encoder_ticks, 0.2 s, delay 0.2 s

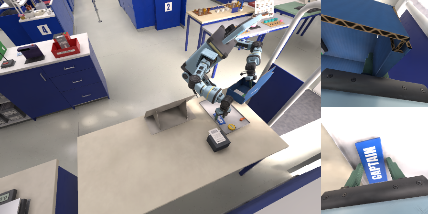R joints 111 91 -78 84 -90 89 -146, 407 -650 18, -1 0 -100, 65 76 -1, 60. L joints 128 -2 -97 88 -111 75 -105, 532 -125 31, 41 -14 -90, 32 95 0, 9. Torso joints 297. Base. Camera 455 -1521 1065, -40 51 -76, 82 57 -5
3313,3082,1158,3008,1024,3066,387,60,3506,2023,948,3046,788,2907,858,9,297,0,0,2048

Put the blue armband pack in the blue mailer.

3313,3082,1159,3008,1024,3066,387,50,3506,2025,948,3048,787,2905,860,7,297,0,0,2048
